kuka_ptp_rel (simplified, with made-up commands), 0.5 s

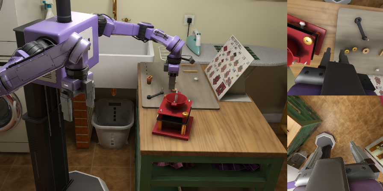R joints 147 96 61 122 -11 -157 110, 351 -414 309, 0 0 -100, -21 -98 0, 94. L joints 69 51 110 104 -61 -118 -74, 500 217 139, 0 0 -100, -28 96 0, 30. Torso joints 823. Base. Camera 823 -1181 851, -28 83 -48, 94 34 4

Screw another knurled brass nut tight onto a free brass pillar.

R: PTP_REL {A1 -0.02, A2 0.02, A3 0.04, A4 0.02, A5 0.06, A6 -0.06, A7 0.06}
L: PTP_REL {A1 0.56, A2 5.41, A3 -4.20, A4 -0.27, A5 -2.90, A6 7.01, A7 39.78}
